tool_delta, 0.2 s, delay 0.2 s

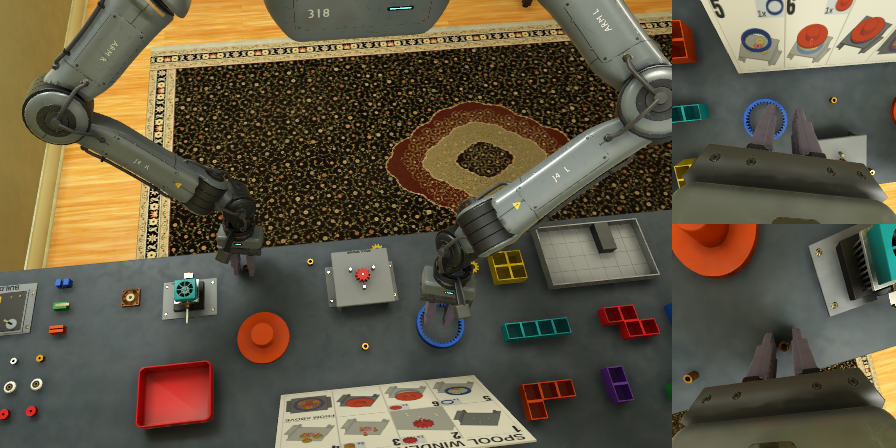R -199 1123 455, -2 94 -33, -100 0 7, 25. L 217 993 296, -5 93 -36, -99 0 16, 26. Base. Camera 1942, 1 89 45, 100 -1 0

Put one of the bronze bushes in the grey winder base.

R500500502500500500486 L500500500 B500500500
